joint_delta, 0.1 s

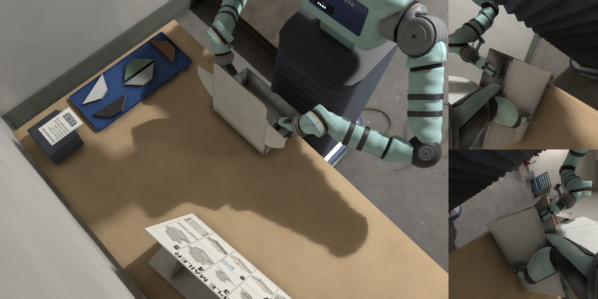R joints 5 28 -15 123 75 -87 -37, 380 -148 820, 39 0 -92, 6 100 3, 5, tips 12 30 103, 17 47 103, 4 48 104. L joints 43 51 -60 120 70 -63 -16, 387 87 822, 37 7 -93, 13 98 13, 5, tips 12 -38 103, 18 -56 105, 4 -55 104. Torso joints 257. Base. Camera 978 390 2194, -30 -27 -92, -69 73 1

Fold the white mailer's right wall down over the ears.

R525485490470490514479495t502516494i500493497m500496498 L503516507479527526460495t501485493i499510497m500504499 B500500500
